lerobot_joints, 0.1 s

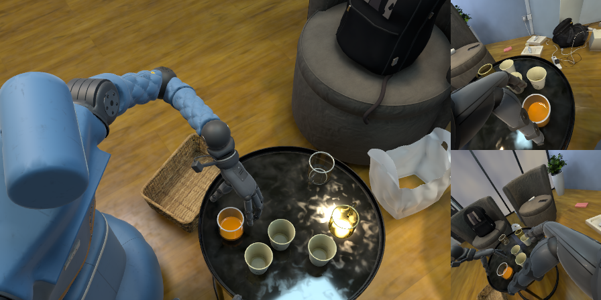R joints 58 56 -26 135 -99 54 -110, 538 -104 738, -23 84 -49, 97 21 -11, 96, tips 17 -13 122, 29 106 124, 6 107 125, -18 107 121. L joints 36 53 -22 133 52 -72 38, 519 203 542, -19 -27 -94, -95 29 11, 96, tips 17 13 122, 29 -106 123, 6 -107 125, -18 -107 121. Torso joints 22. Camera 662 -313 1623, -16 53 -83, 98 21 -5
{"right_j1.pos": 58.1, "right_j2.pos": 55.6, "right_j3.pos": -26.4, "right_j4.pos": 134.6, "right_j5.pos": -99.5, "right_j6.pos": 53.9, "right_j7.pos": -109.8, "right_grip.pos": 100, "right_thumb_x.pos": 16.8, "right_thumb_y.pos": -12.7, "right_thumb_z.pos": 121.9, "right_index_x.pos": 29.1, "right_index_y.pos": 105.9, "right_index_z.pos": 123.5, "right_middle_x.pos": 5.6, "right_middle_y.pos": 107.0, "right_middle_z.pos": 124.6, "right_ring_x.pos": -18.0, "right_ring_y.pos": 106.8, "right_ring_z.pos": 121.1, "left_j1.pos": 35.8, "left_j2.pos": 52.9, "left_j3.pos": -22.3, "left_j4.pos": 133.1, "left_j5.pos": 52.5, "left_j6.pos": -72.0, "left_j7.pos": 38.4, "left_grip.pos": 100, "left_thumb_x.pos": 16.9, "left_thumb_y.pos": 12.6, "left_thumb_z.pos": 122.0, "left_index_x.pos": 29.1, "left_index_y.pos": -106.0, "left_index_z.pos": 123.5, "left_middle_x.pos": 5.6, "left_middle_y.pos": -106.9, "left_middle_z.pos": 124.6, "left_ring_x.pos": -18.0, "left_ring_y.pos": -107.0, "left_ring_z.pos": 121.0, "t1.pos": 22.1}

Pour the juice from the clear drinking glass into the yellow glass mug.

{"right_j1.pos": 58.1, "right_j2.pos": 55.7, "right_j3.pos": -26.4, "right_j4.pos": 134.6, "right_j5.pos": -99.4, "right_j6.pos": 53.9, "right_j7.pos": -109.8, "right_grip.pos": 100, "right_thumb_x.pos": 16.8, "right_thumb_y.pos": -12.7, "right_thumb_z.pos": 121.9, "right_index_x.pos": 29.1, "right_index_y.pos": 105.9, "right_index_z.pos": 123.5, "right_middle_x.pos": 5.6, "right_middle_y.pos": 107.0, "right_middle_z.pos": 124.6, "right_ring_x.pos": -18.0, "right_ring_y.pos": 106.8, "right_ring_z.pos": 121.1, "left_j1.pos": 32.8, "left_j2.pos": 50.4, "left_j3.pos": -24.7, "left_j4.pos": 131.4, "left_j5.pos": 46.5, "left_j6.pos": -69.4, "left_j7.pos": 38.9, "left_grip.pos": 100, "left_thumb_x.pos": 16.8, "left_thumb_y.pos": 12.6, "left_thumb_z.pos": 122.0, "left_index_x.pos": 29.1, "left_index_y.pos": -105.9, "left_index_z.pos": 123.5, "left_middle_x.pos": 5.6, "left_middle_y.pos": -106.9, "left_middle_z.pos": 124.6, "left_ring_x.pos": -18.0, "left_ring_y.pos": -107.0, "left_ring_z.pos": 121.0, "t1.pos": 22.1}
